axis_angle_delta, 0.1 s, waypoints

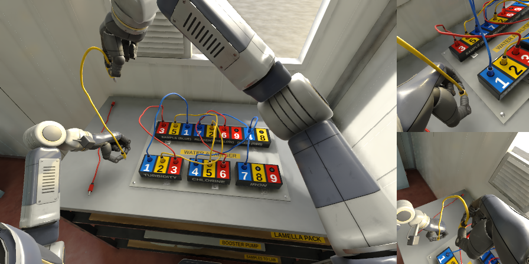R 456 236 1185, -19 30 -93, 83 56 1, 2, tips 17 34 107, 19 57 109, 6 45 63, -10 43 56, -22 42 51. L 451 304 865, -10 -31 -94, -95 30 0, 2, tips 18 -34 107, 18 -57 109, 6 -44 67, -9 -40 60, -21 -40 54. Base. Camera 113 10 1387, 68 6 -73, 9 -100 0

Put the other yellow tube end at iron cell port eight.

right position: 0.6 -2.8 -1.2; rotation: 0.18 0.10 -0.98 1.4; gripper: 0.0; thumb: 0.2 2.4 -1.8; index: 0.6 -2.6 -2.4; middle: 0.0 0.0 0.0; ring: 0.0 0.0 0.0; little: 0.1 -0.1 0.1
left position: 0.4 -3.0 0.6; rotation: 0.07 0.10 0.99 1.3; gripper: 0.0; thumb: 0.3 -2.5 -1.8; index: 0.6 2.6 -2.1; middle: 0.0 0.0 -0.2; ring: -0.1 -0.1 -0.2; little: 0.0 0.0 -0.1
base: 0.0 0.0 0.0
